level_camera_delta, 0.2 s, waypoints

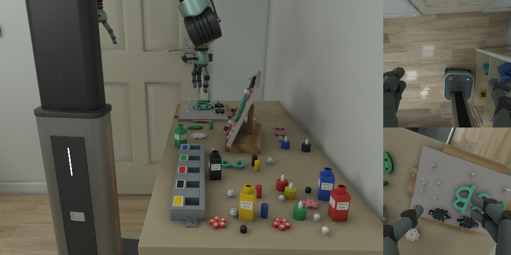R 39 296 1352, 0 100 -1, -33 1 95, 74, tips 0 -46 146, 12 45 147, -12 45 146. L -448 137 1666, 0 100 -1, 99 0 -13, 126, tips 0 75 145, 12 -74 147, -12 -74 147. Base. Camera 420, 0 33 94, 100 0 0

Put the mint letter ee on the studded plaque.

R500497492501500500501t500500500i500501500m500500500 L500495491501500500500 B450499477
